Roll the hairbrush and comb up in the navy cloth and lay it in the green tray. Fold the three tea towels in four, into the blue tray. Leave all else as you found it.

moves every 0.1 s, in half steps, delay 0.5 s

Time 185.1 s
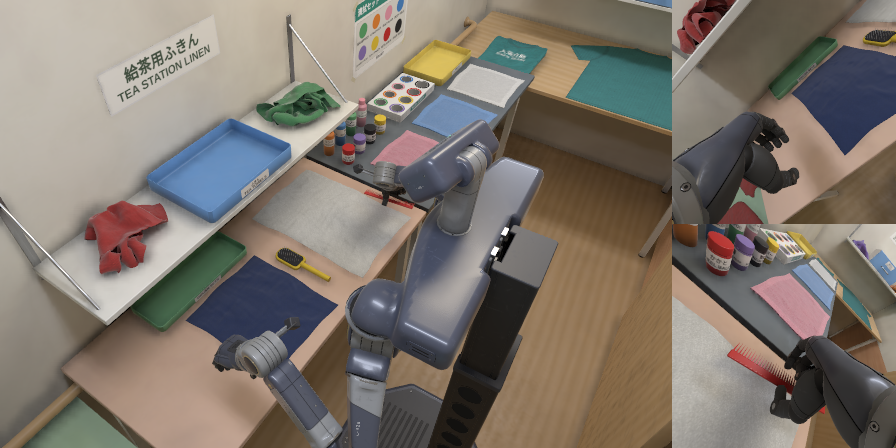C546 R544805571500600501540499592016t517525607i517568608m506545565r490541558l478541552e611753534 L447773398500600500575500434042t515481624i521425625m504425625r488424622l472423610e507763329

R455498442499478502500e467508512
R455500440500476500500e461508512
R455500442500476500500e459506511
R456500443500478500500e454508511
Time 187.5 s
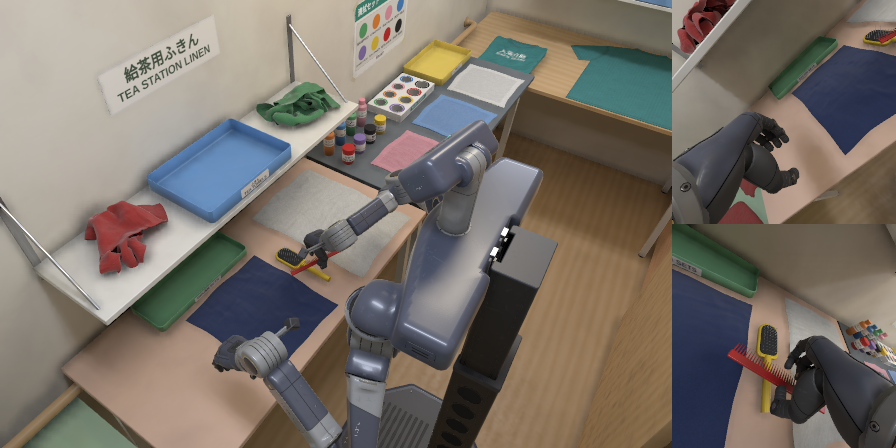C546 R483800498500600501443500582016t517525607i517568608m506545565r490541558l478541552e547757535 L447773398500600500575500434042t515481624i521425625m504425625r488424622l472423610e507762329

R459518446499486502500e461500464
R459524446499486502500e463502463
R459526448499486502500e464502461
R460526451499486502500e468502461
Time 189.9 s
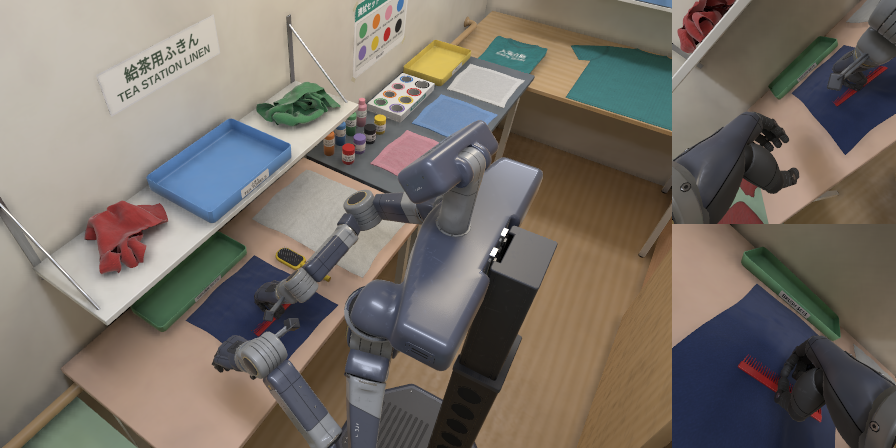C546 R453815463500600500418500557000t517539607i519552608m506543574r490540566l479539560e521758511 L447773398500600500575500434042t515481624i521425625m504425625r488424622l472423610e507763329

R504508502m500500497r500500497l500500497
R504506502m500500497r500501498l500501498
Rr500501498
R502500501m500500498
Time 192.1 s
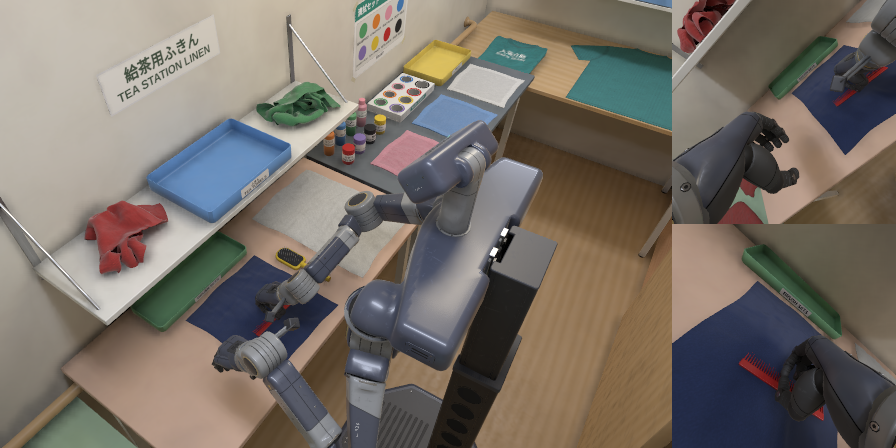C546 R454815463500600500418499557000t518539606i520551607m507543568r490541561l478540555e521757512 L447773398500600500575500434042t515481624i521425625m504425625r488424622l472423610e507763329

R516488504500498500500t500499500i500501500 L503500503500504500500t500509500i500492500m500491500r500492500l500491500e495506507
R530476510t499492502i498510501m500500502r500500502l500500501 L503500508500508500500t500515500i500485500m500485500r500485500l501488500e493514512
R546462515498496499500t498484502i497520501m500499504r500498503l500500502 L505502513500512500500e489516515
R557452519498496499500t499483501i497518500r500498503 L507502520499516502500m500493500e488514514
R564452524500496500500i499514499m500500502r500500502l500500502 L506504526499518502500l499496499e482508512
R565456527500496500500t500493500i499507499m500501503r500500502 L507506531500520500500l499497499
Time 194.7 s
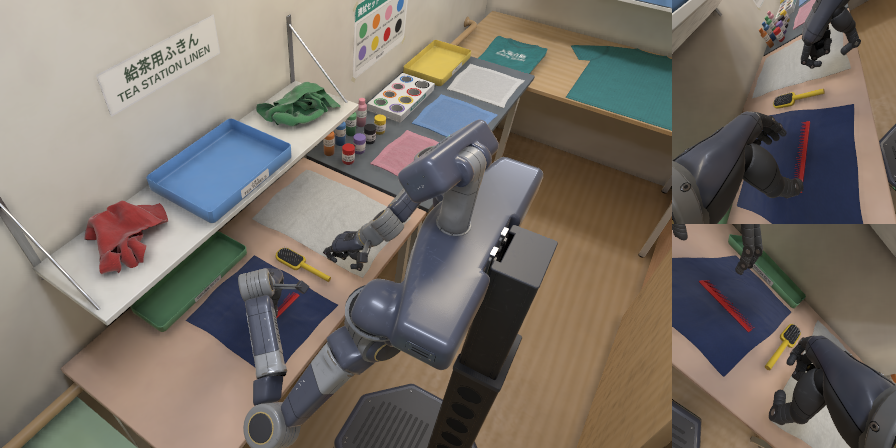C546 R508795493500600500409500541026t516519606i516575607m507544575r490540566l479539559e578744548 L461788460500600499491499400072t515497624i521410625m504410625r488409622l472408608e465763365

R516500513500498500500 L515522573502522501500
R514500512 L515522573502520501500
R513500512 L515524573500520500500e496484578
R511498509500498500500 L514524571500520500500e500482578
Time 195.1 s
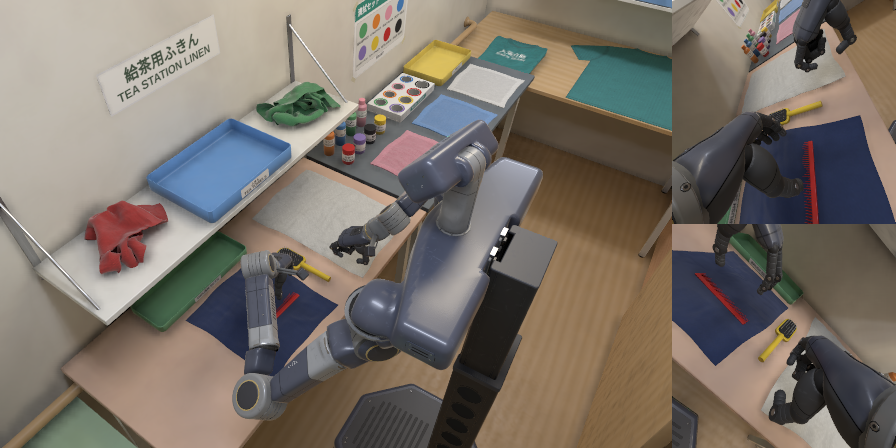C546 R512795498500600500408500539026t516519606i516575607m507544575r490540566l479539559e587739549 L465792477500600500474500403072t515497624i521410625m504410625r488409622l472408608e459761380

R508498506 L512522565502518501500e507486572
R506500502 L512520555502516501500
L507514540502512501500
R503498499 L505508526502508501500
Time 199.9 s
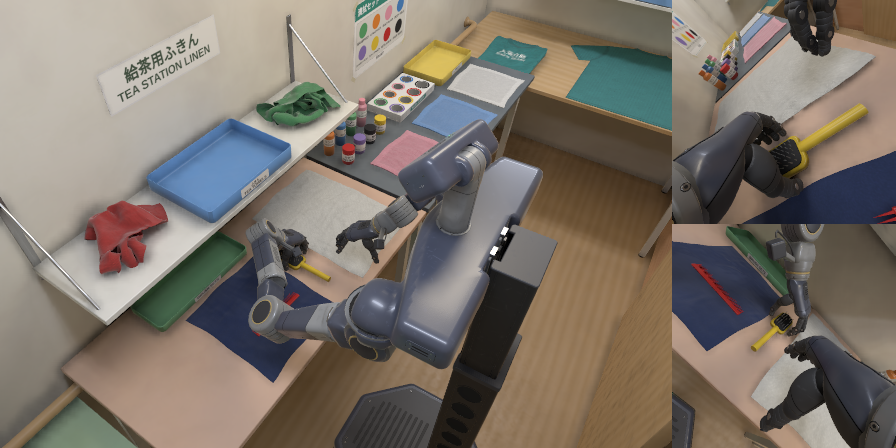C546 R517795503500600500407500537096t515487623i521606624m504606626r488607621l472604602e597733548 L468815515500600500443500418072t515497624i521410625m504410625r488409622l472408608e465757420

Lt500493500m500505500r500505500l500508501
Li500505500m500505500r500505500l500507501
Lt500495500i500505500m500505500r500505500l500505500
Lt500495500i500505500m500505500r500505500l500505500
Li500505500m500505500r500505500l500504500
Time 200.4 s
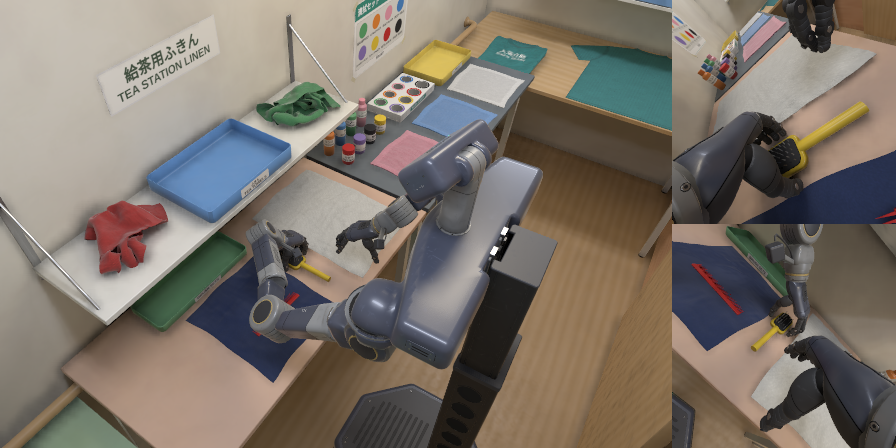C546 R517795503500600500407500537096t515487623i521606624m504606626r488607621l472604602e597733548 L468815515500600500443500418070t515495624i521411625m504410625r488410622l472410609e465758420

Lt500501500i500499500m500505500r500505500l500504500
Lt500495500i500502500m499500500l500501500
Lt500488499i500505500m500500499r500501500l500499500
Lt500482498i500508499m500501499r500501500
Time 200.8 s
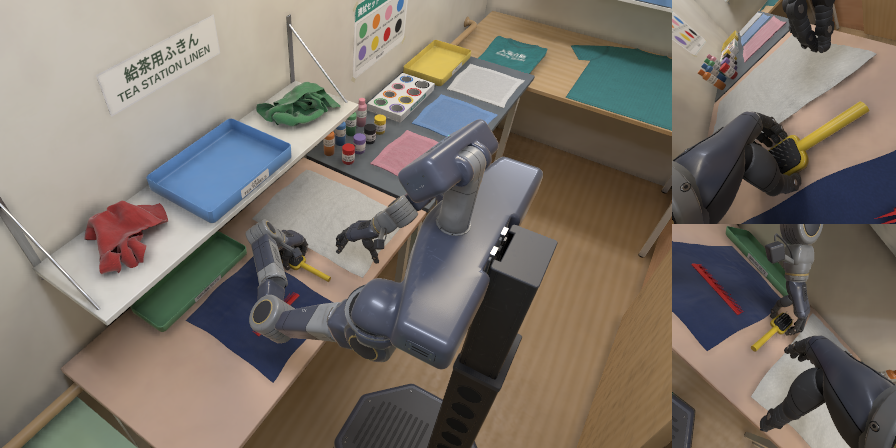C546 R517795503500600500407500537096t515487623i521606624m504606626r488607621l472604602e597733548 L468815515500600500443500418056t515489624i521417625m504417625r488417622l472419609e465758420

Lt500484499m501503500
Li500509499m500505500l500501500
hold
Lt500485498
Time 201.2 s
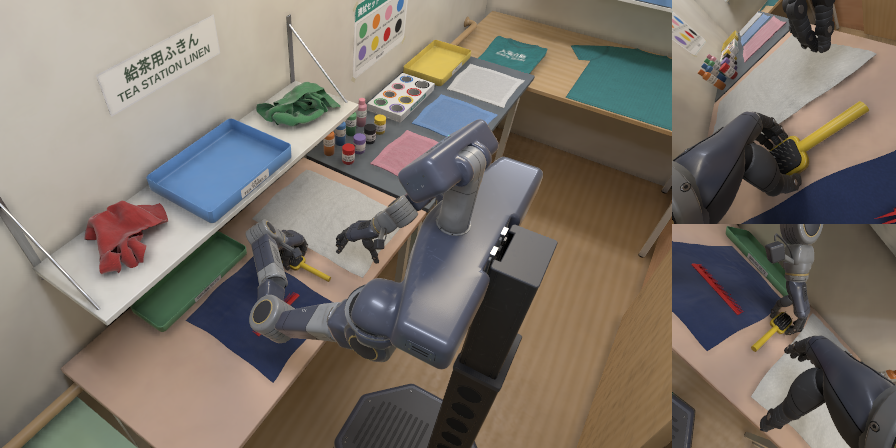C546 R517795503500600500407500537096t515487623i521606624m504606626r488607621l472604602e597733548 L468815515500600500443500418055t516488624i521419625m504418625r487420622l472422609e465758420

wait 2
L502490496
L502480494
L502470490500496500500e487488490
L502468486500492500500
L498472478500486500500
L495482470501478498500
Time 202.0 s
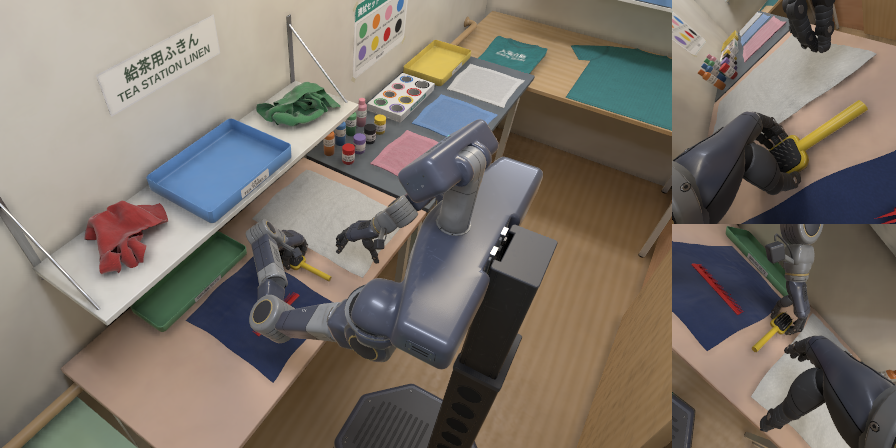C546 R517795503500600500407500537096t515487623i521606624m504606626r488607621l472604602e597733548 L468815515500600500443500418053t516487625i521419625m504419625r487419622l472422609e465758420

L491486464501476498500
L488488461500476500500
L489492459498478499500
L489494459498480499500e492506456
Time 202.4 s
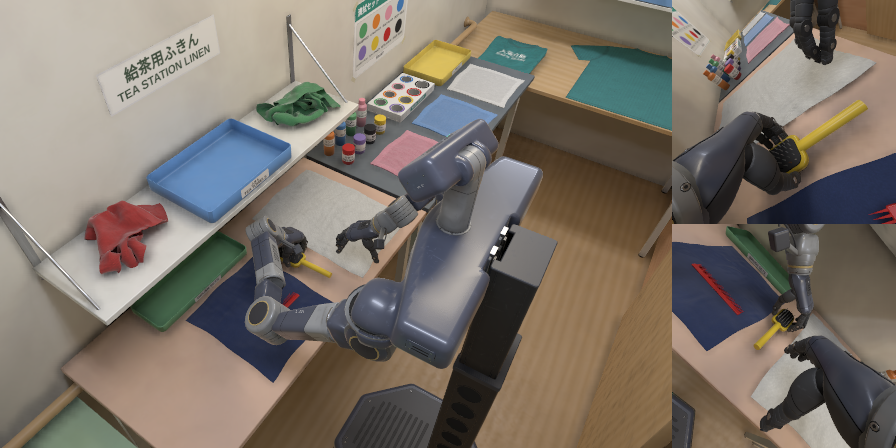C546 R517795503500600500407500537096t515487623i521606624m504606626r488607621l472604602e597733548 L468809513500600500446500416053t516487625i521419625m504419625r487419622l472422609e461756415

L486494460500482500500
L486494460500482500500
L487494458500482500500
L487496458500482500500
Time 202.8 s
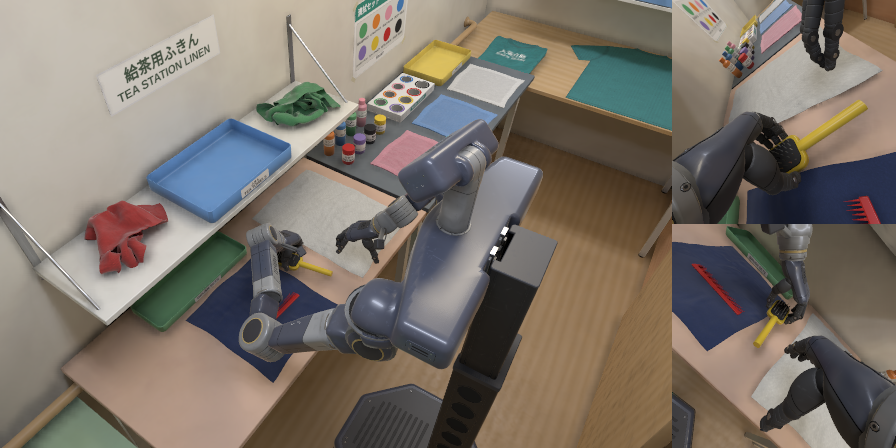C546 R517795502500600499407500537096t515487623i521606624m504606626r488607621l472604602e597733548 L466807506500600500463500407053t516487625i521419625m504419625r487419622l472422609e460759404

L486496460500480500500t499485498
L486496460500478500500
L488498461500476500500e508508460
L490500461498476499500
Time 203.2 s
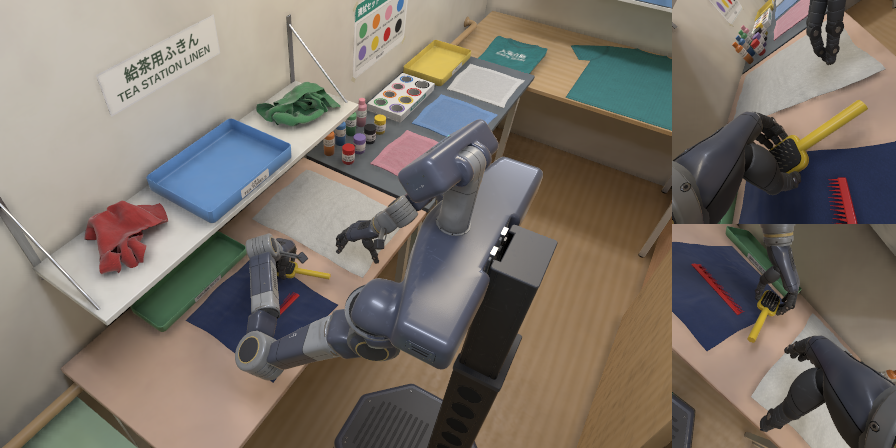C546 R517795503500600500407500537096t515487623i521606624m504606626r488607621l472604602e597733548 L462805496500600500478500402053t516487625i521419625m504419625r487419622l472422609e459762394

L490498461498476499500
L488498461499474502500
L488500461499474502500
L490500461500474500500
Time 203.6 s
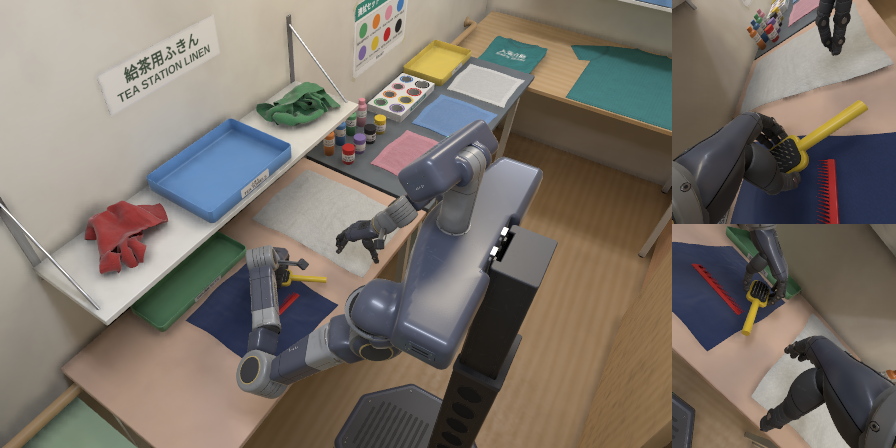C546 R517795502500600500407500537096t515487623i521606624m504606626r488607621l472604602e597733548 L460805488500600500493501400053t515487624i521419625m504419625r487419622l472422609e461765385

L490500461500474500500
L490500461500474500500
L490500461500474500500
L491500464498474499500
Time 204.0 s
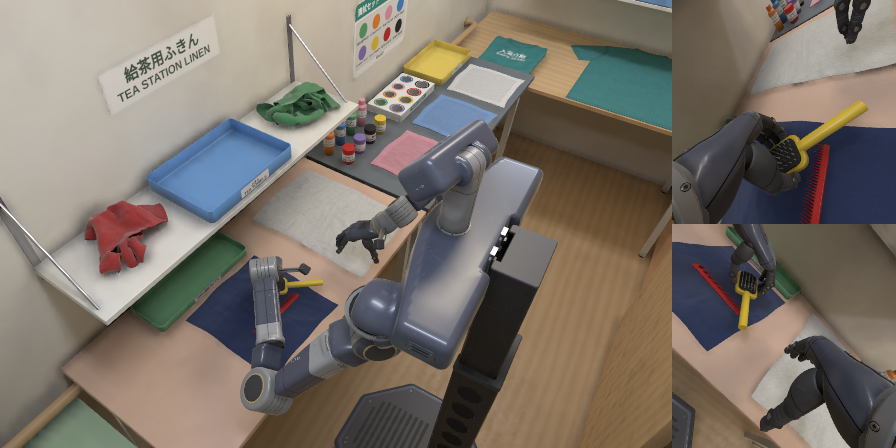C546 R517795502500600500407500537096t515487623i521606624m504606626r488607621l472604602e597733548 L456805479500600500515500401053t515487624i521419625m504419625r487419622l472422609e465768377

L492500466498474499500e520512482
L492500466500474500500e520512482
L491502468499474502500e523514486
L493502469497474501500
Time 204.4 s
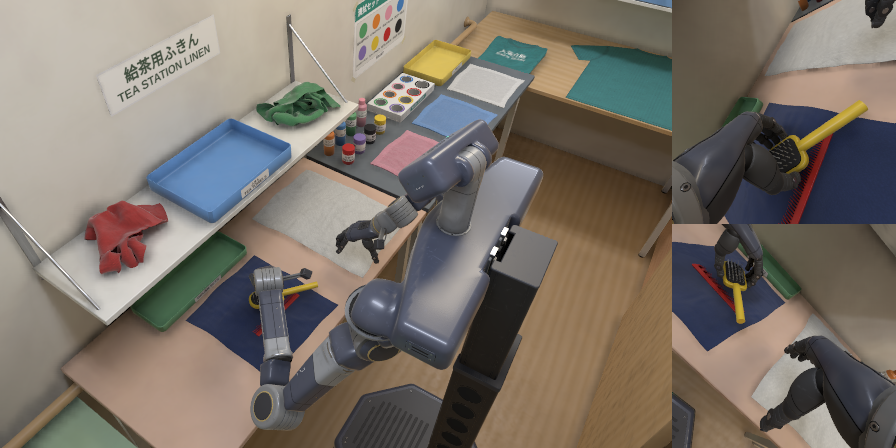C546 R517795502500600500407500537096t515487623i521606624m504606626r488607621l472604602e597733548 L454805472500600501532500405053t515487624i521419625m504419625r487419622l472422609e472772370

L494500474500474500500
L495502476500474500500
L496504479500474500500
L494508482500474500500
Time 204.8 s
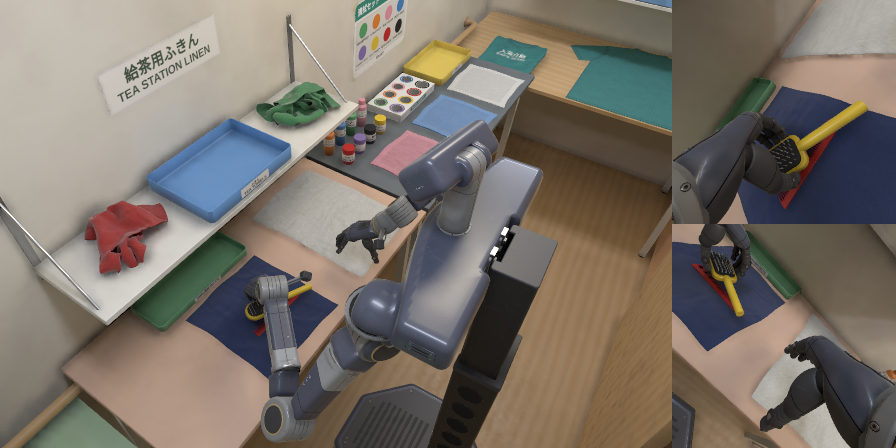C546 R517795502500600500407500537096t515487623i521606624m504606626r488607621l472604602e597733548 L452806465500600500551500414053t515487624i521419625m504419625r487419622l472422609e477776366

L497512486500478500500
L500516489500480500500
L499516491497484501500
L500510496497490501500
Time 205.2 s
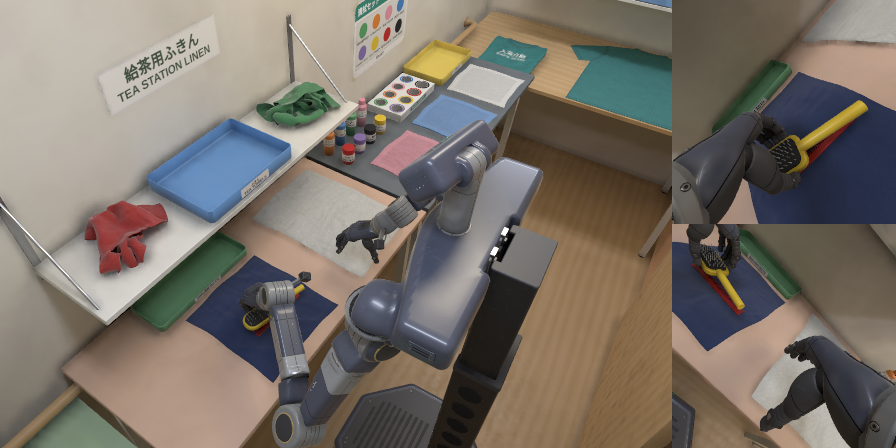C546 R517795502500600500407500537096t515487623i521606624m504606626r488607621l472604602e597733548 L450806459500600500567500426053t515487624i521419625m504419625r487419622l472422609e483779366

L501504498500496500500
hold
hold
hold
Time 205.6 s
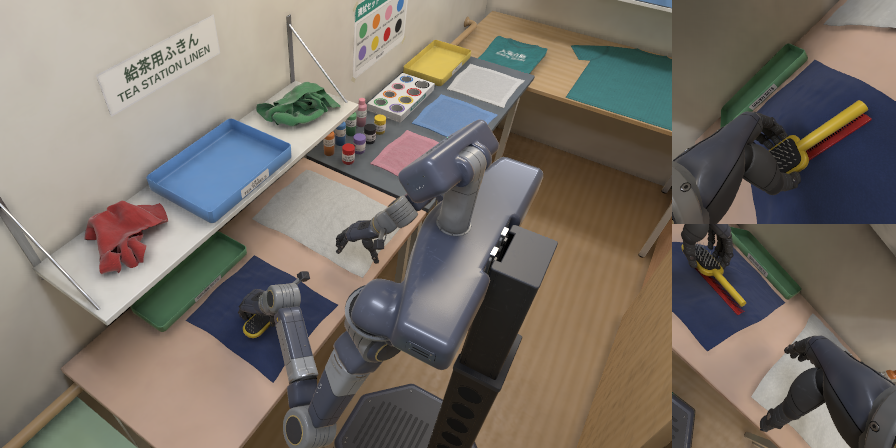C546 R517795502500600500407500537096t515487623i521606624m504606626r488607621l472604602e597733548 L449810456501600500579500438053t515487624i521419625m504419625r487419622l472422609e487782367

L501500498
L501502498
L501504498
L501506498
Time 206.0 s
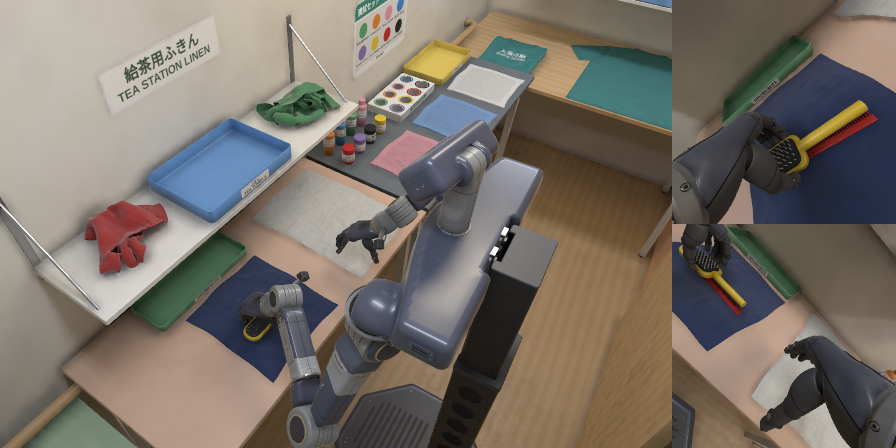C546 R517795502500600500407500537096t515487623i521606624m504606626r488607621l472604602e597733548 L449811456500600500581499441053t515487624i521419625m504419625r487419622l472422609e488783367

L501508498e500498496
L503508499e500498496
L503506499502500501500e502500496
L500506500e503502497
R501498498 L501504498
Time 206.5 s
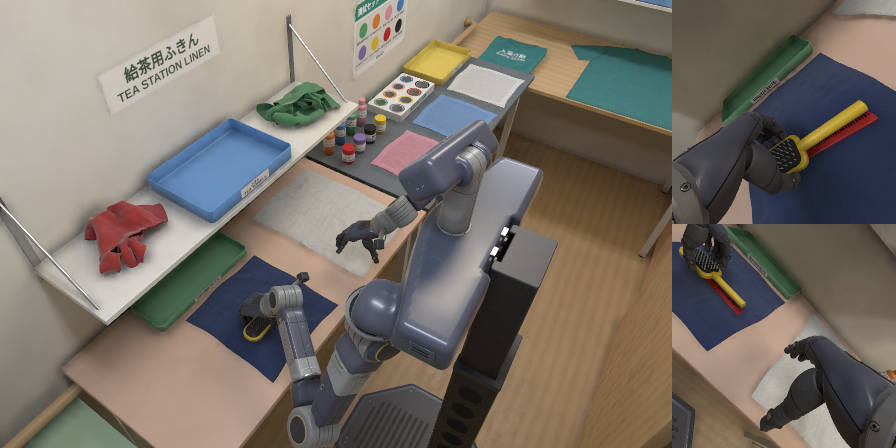C546 R517795502500600500407500537096t515487623i521606624m504606626r488607621l472604602e597733548 L449812456500600500580499441053t515487624i521419625m504419625r487419622l472422609e488783367

L501504498
hold
hold
Lt500488499i499506500m501503500
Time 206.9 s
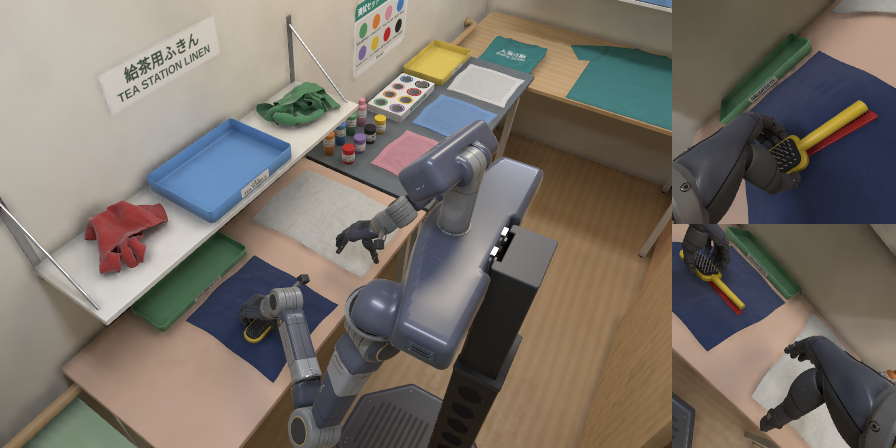C546 R517795502500600500407500537096t515487623i521606624m504606626r488607621l472604602e597733548 L449814456500600500580500441053t515487624i521419625m504419625r487419622l472422609e489783366

Lt500496500i500502500m500501500r500501500
Lt500501500i500499500m500499500r500499500l500499500
Lt500502500i500498500m500498500r500498500l500497500
Lt500503500i500497500m500496500r500496500l500496500
Lt500504500i500496500m500496500r500495500l500495500
Lt500506500i500495500m500496500r500494500l500491499
Lt500504500m500497500l500492499
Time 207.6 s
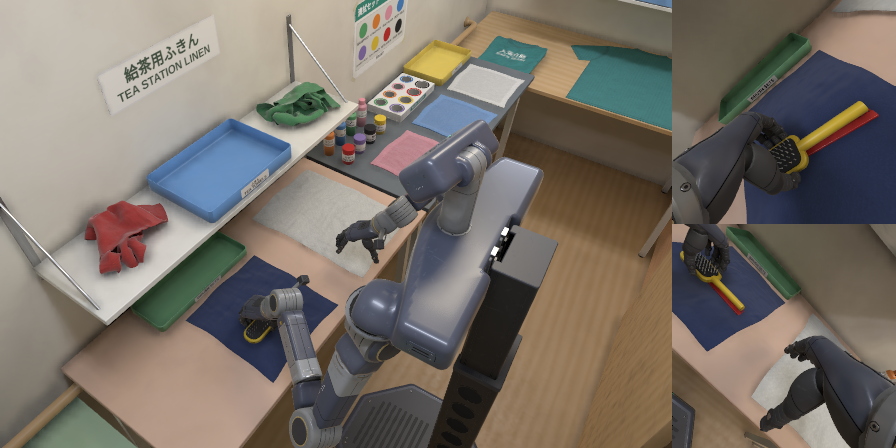C546 R517795502500600500407500537096t515487623i521606624m504606626r488607621l472604602e597733548 L449814456500600500580500441056t515489625i521418625m504418625r487418622l472421609e489783366

hold
hold
hold
hold
R499500493t500514502i500492501m500492500r500491500l501494503 L503490499
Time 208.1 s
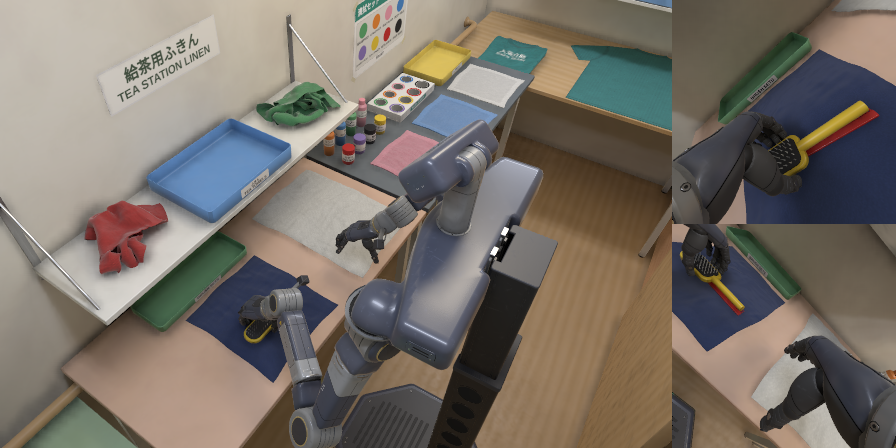C546 R517795502500600500407500537096t515487623i521606624m504606626r488607621l472604602e597733548 L449814456500600500580500441066t515494625i521413625m504413625r487412622l472412609e489783366

R494502489t500518502i500488501m500489500r500488500l501491505 L503482499499502502500
R489502485t500515501i500487501m500489500r500488500e467512506 L502472496
R487502479500498500500t500511500i500489500m500489500r500488500l500493503 L502464496
R483504473t500511500i500489500m500488500r500488500l500492503 L502466494
R482506471t500512500i500490500m500488500r500488500l500491502 L504472495500502500500
R489504480t500511500i500489500m500488500r500488500l500485501 L503484497
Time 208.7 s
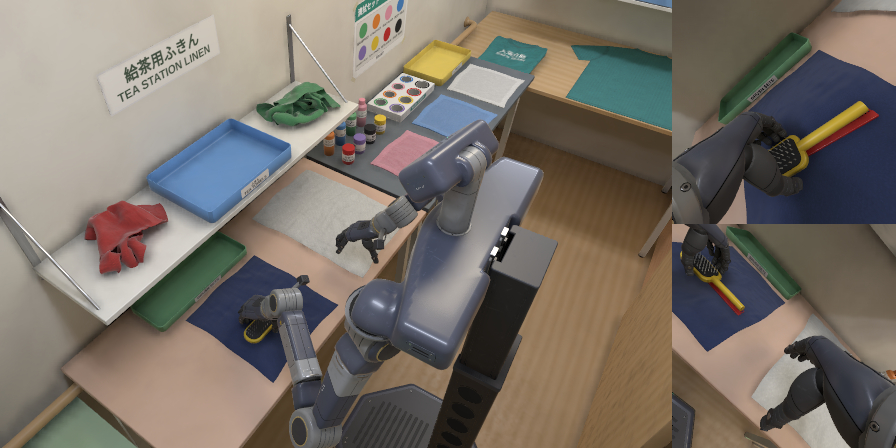C546 R516795502500600500407500537090t515495624i521600625m504601626r488601622l472601604e595735548 L449813456500600500580500440068t515495625i521412625m504412625r487411622l472409608e488783366

Rt500503500i500493500r500493500l500492500
Rt500502499i500497499m500498499r500495500l500493500
R503498499t500501500i500496500m500497500r500497500l500498500
Rt500503500i500496500m500496500r500497500l500496500
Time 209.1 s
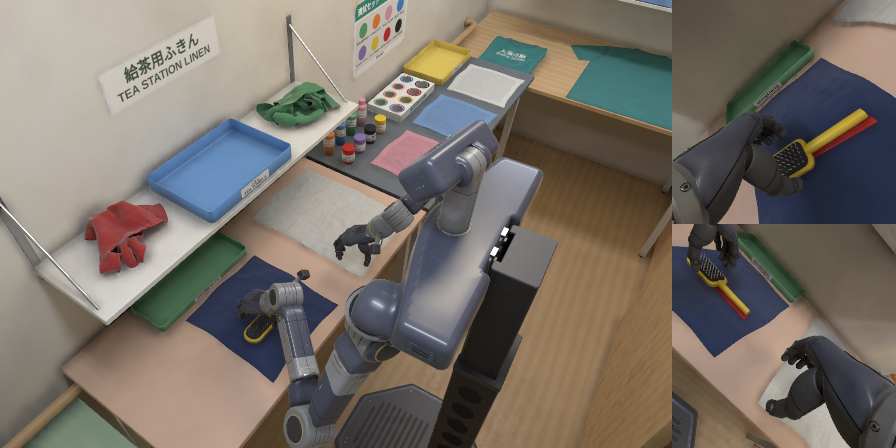C546 R513796497500600499407500537058t515512625i521585626m504586626r488585621l472590609e586740549 L449806456499600500580500440068t515495625i521412625m504412625r487411622l472409608e485782367

Rt500502500i500498500m500498500
Rt500502500i500499500m500498500
Rt500503500i500498500
Rt499500500i501500500m499500500 L501500498
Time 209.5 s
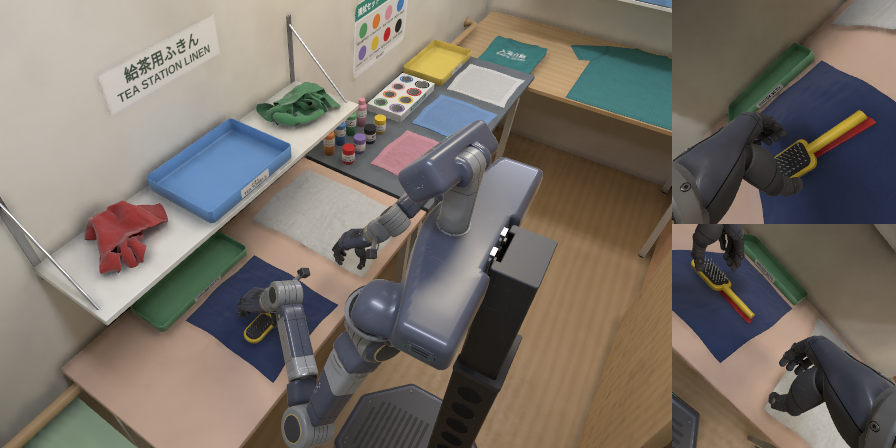C546 R512797496500600499407500537043t515518624i521576625m504577625r488576622l472578609e584741549 L450805456499600500579500439068t515495625i521412625m504412625r487411622l472409608e485781367

Ri500499500m500499500
Rt500499500i500501500m500499500
hold
R497502492502500501500 L500496494500502500500t500492500i500508500m500508500r500508500l501511501
R486504481 L502492484500504500500t500488500i500512500m500512500r500511500l501515501
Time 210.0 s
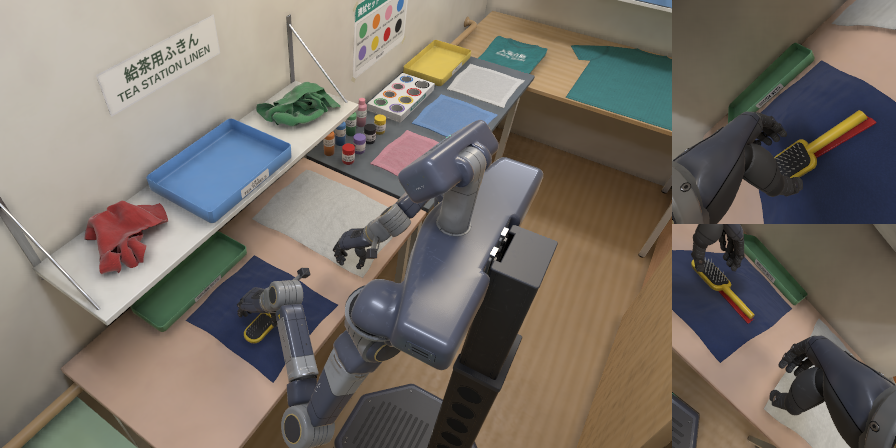C546 R512797496500600499407500537036t515521624i521572625m504573625r488573622l472575609e584741549 L449805456499600500579500439068t515495625i521412625m504412625r487411622l472409608e485781367

R479506472i500499500 L501492472501506498500t500489500i500512500m500512500r500511500l500513500
R478506469 L500494463501506498500t500490500i500505500m500505500r500505500l500503500
R480506470 L502494460500506500500t500498500i500505500m500505500r500506500l500502500
R482508475e454518490 L503494460500506500500t500497500l500501500e517492464
R483506478 L502496460500506500500i500502500m500502500e518488462
R483506478 L502498460500506500500t500492498i500504499m500502499
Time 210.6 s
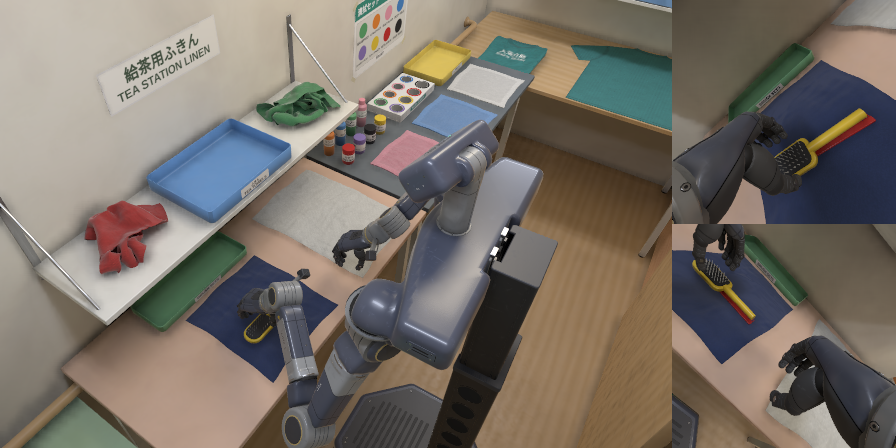C546 R509798492500600500407500537037t515521625i521573625m504572625r488573622l472575609e578745548 L449804453500600500578500437047t515485625i521423625m504423625r487421622l473424609e487781364

R485508479 L503498460500506500500t500499500i500501500m500501500
R485508479500498500500 L506496459500506500500
R483508478 L508496460500504500500
R484508476 L507498462500504500500
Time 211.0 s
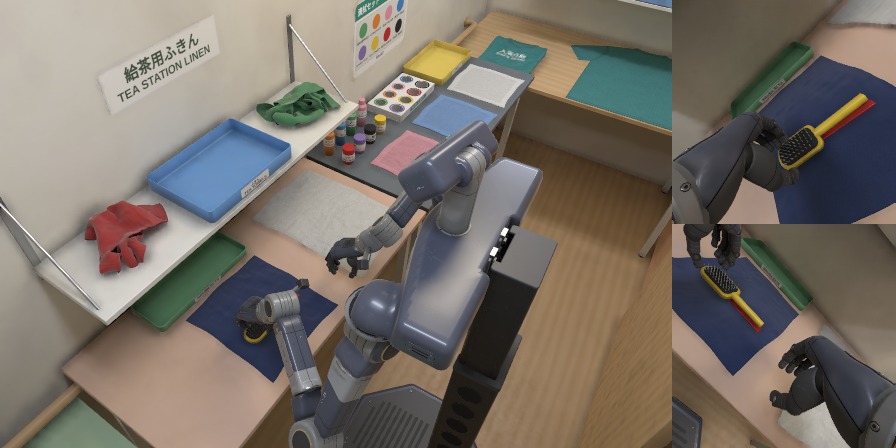C546 R505799487500600500407500537036t515521625i521572625m504572625r488573622l472575609e568750546 L449803445500600500575500434038t515481625i521427625m504427625r487426622l472425609e491780356

R484510476 L509500463498506499500
R482514475 L513502462498508499500
R481518477500498500500 L516508466500508500500e524474458
R483520478 L519516471500508500500e515462452
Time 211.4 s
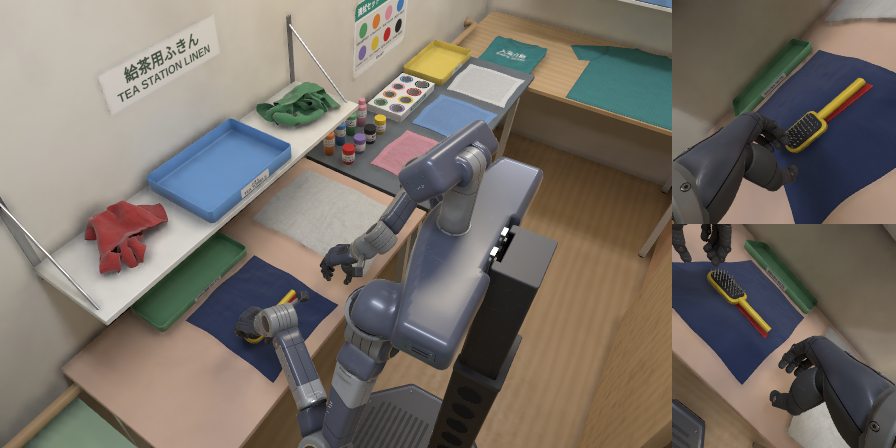C546 R501801483500600500407500536036t515521625i521572625m504572625r488573622l472575609e561754543 L450803436500600500572500431035t515479625i521428625m504428625r487427622l472425609e497777348

R486518481 L519520475500506500500e506456453
R489516485501498503500 L515520478500504500500e500456459
R492514488 L513516484501504498500e496462468
R495510491 L512512487e497470477
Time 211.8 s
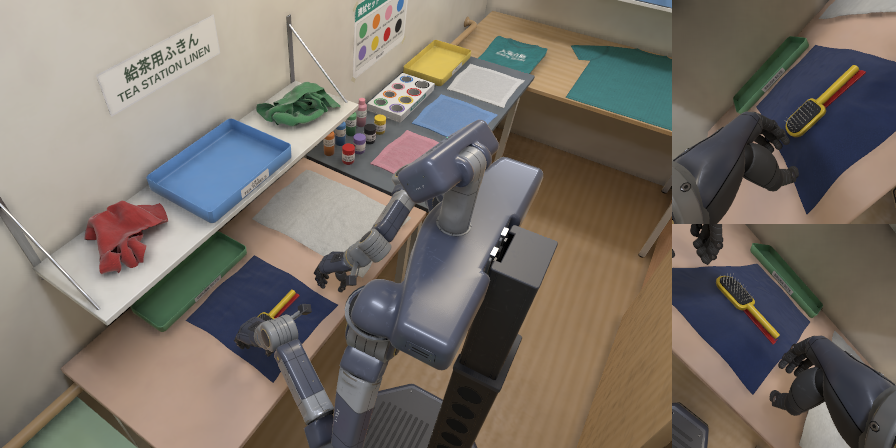C546 R497804478500600500407500536036t515521625i521572625m504572625r488573622l472575609e555758538 L452803428500600500569500427036t515479625i521428625m504428625r487427622l472425609e503773340

R497504497 L509506493500502500500e496482488
Le498492495
hold
hold
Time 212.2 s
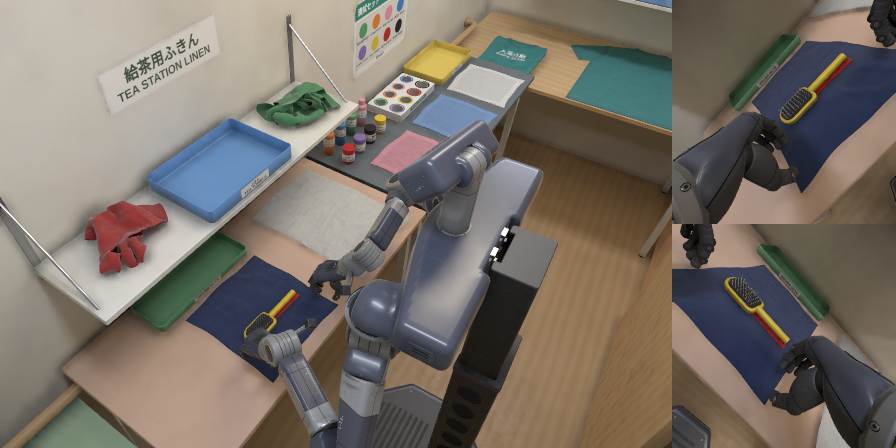C546 R493808474500600501406500534036t515521625i521572625m504572625r488573622l472575609e552760536 L455807423500600500565500424036t515479625i521428625m504428625r487427622l472425609e503764331

hold
R503500499
hold
R504500502
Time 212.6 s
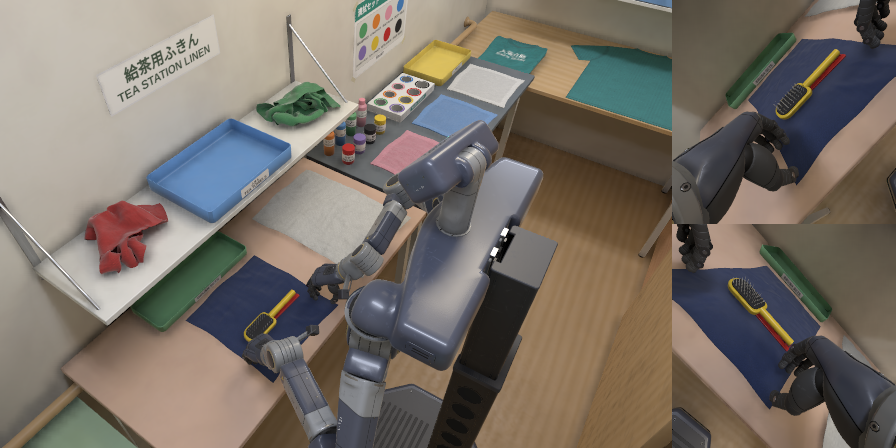C546 R492809473500600501406499534036t515521625i521572625m504572625r488573622l472575609e551760535 L456809421500600500564500424036t515479625i521428625m504428625r487427622l472425609e503761329

hold
L504498502
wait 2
R503504499 L502504501e493496497
R503508499 L500508500e489490495
R502510501498500499500 L500512500e488490497
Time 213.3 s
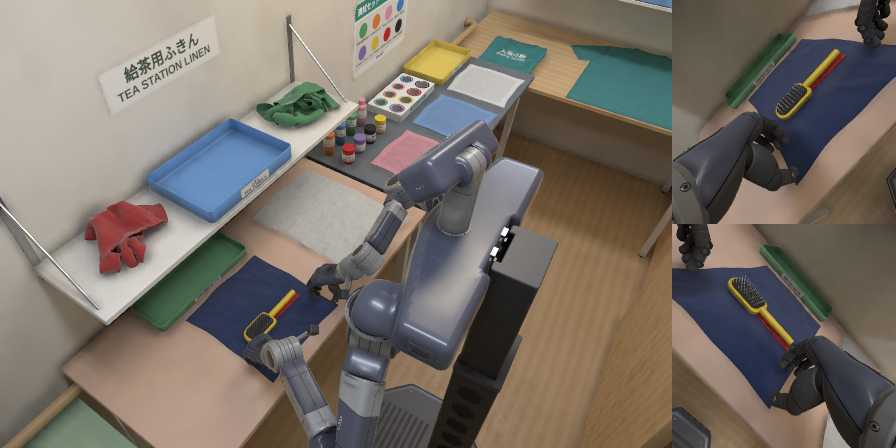C546 R493809473500600501406499534036t515521625i521572625m504572625r488573622l472575609e551760535 L456809422500600500564500424036t515479625i521428625m504428625r487427622l472425609e503761329

R500514500 L502514501e488490497
R500516500 L502516501e488492497
R500514500 L501516503499500502500e487492499
R500512500 L501514503e487492499
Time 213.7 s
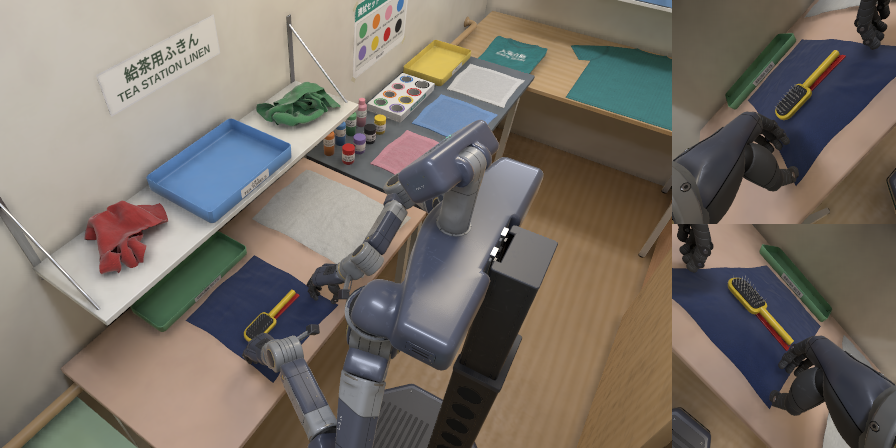C546 R493810473500600501406499534036t515521625i521572625m504572625r488573622l472575609e551761535 L456810422500600500564500424036t515479625i521428625m504428625r487427622l472425609e502760329

R502512501500498500500 L500512500e487492499
R502510501 L500508500e488490497
L502504501e487490499
R501502498 Le492494499
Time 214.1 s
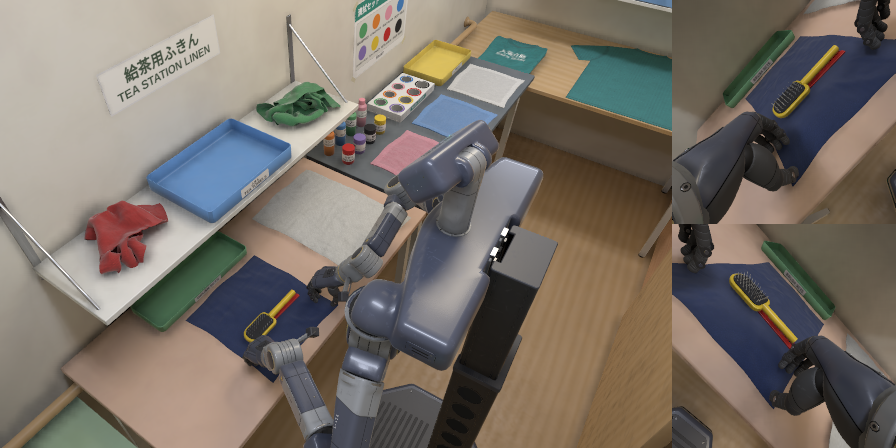C546 R492813473500600500406500534036t515521625i521572625m504572625r488573622l472575609e552761535 L456813422500600500565500424036t515479625i521428625m504428625r487427622l472425609e499758328

hold
Lm500499500
R502498501
hold
